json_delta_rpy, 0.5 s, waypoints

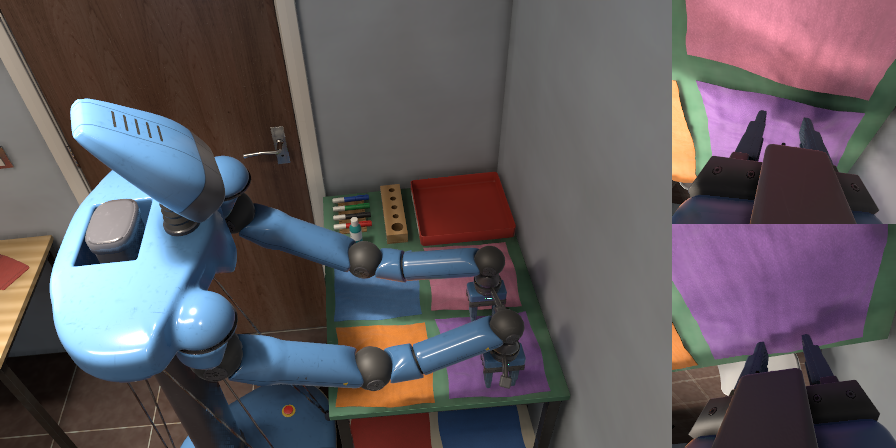R 710 -136 821, 0 0 -100, 100 0 0, 50. L 712 64 820, -1 0 -100, 100 0 -1, 49. Base. Camera 420 -967 2217, -5 72 -69, 99 -4 -11

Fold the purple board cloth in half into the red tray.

{"right": {"position": {"x": -0.3, "y": 1.3, "z": -26.6}}, "left": {"position": {"x": 0.7, "y": 0.9, "z": -25.4}, "rotation": {"roll": 0.0, "pitch": -0.2, "yaw": 0.0}}, "base": {"forward": 0.1, "left": 0.0, "turn_left": 0.0}}
